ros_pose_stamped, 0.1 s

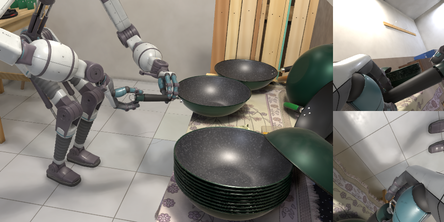R 552 -164 670, 69 70 -19, -36 10 -93, 48, tips 21 23 153, 30 92 155, 6 92 155. L 656 -55 651, 42 -67 -61, -58 32 -75, 23, tips 22 -37 153, 30 -80 155, 6 -80 154. Base. Camera 1251 -1411 1347, -36 81 -46, 91 42 2
right_pose: {position: {x: 0.5516, y: -0.1639, z: 0.6695}, orientation: {x: -0.656, y: 0.404, z: -0.141, w: 0.621}}
right_gripper: {position: 0.0484}
right_thumb: {thumb_x: 0.0213, thumb_y: 0.0230, thumb_z: 0.1534}
right_index: {index_x: 0.0298, index_y: 0.0920, index_z: 0.1547}
right_middle: {middle_x: 0.0062, middle_y: 0.0916, middle_z: 0.1547}
left_pose: {position: {x: 0.6558, y: -0.0548, z: 0.6512}, orientation: {x: -0.384, y: 0.811, z: -0.438, w: 0.050}}
left_gripper: {position: 0.0226}
left_thumb: {thumb_x: 0.0220, thumb_y: -0.0366, thumb_z: 0.1530}
left_index: {index_x: 0.0302, index_y: -0.0796, index_z: 0.1548}
left_middle: {middle_x: 0.0063, middle_y: -0.0797, middle_z: 0.1543}
base: {forward: 0.0000, left: 0.0000, turn_left: 0.000}

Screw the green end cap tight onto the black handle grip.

right_pose: {position: {x: 0.5523, y: -0.1644, z: 0.6703}, orientation: {x: -0.654, y: 0.411, z: -0.148, w: 0.617}}
right_gripper: {position: 0.0480}
right_thumb: {thumb_x: 0.0220, thumb_y: 0.0240, thumb_z: 0.1534}
right_index: {index_x: 0.0297, index_y: 0.0917, index_z: 0.1547}
right_middle: {middle_x: 0.0062, middle_y: 0.0918, middle_z: 0.1548}
left_pose: {position: {x: 0.6560, y: -0.0549, z: 0.6512}, orientation: {x: -0.383, y: 0.812, z: -0.438, w: 0.050}}
left_gripper: {position: 0.0080}
left_thumb: {thumb_x: 0.0223, thumb_y: -0.0565, thumb_z: 0.1470}
left_index: {index_x: 0.0299, index_y: -0.0657, index_z: 0.1504}
left_middle: {middle_x: 0.0061, middle_y: -0.0754, middle_z: 0.1522}
base: {forward: 0.0000, left: -0.0001, turn_left: 0.000}
